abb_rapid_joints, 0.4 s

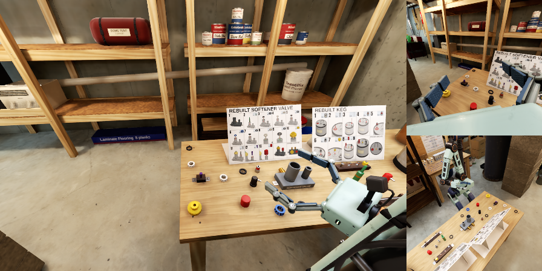R joints 90 3 10 146 70 96 12, 315 -121 291, 86 50 -7, 50 -82 29, 138. Torso joints 221. Base. Camera 8 128 616, 83 -7 -56, -8 -100 0
MoveAbsJ [90.5,3.5,10.1,145.5,69.9,96.4,12.2], vmax, fine, tool0;
g_MoveTo 138.0;
Set_torso [220.8];
Set_base [0.0,0.0,0.0];

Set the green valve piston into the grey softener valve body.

MoveAbsJ [90.5,3.4,10.1,145.5,69.8,96.5,12.1], vmax, fine, tool0;
Set_base [22.2,-20.6,0.0];
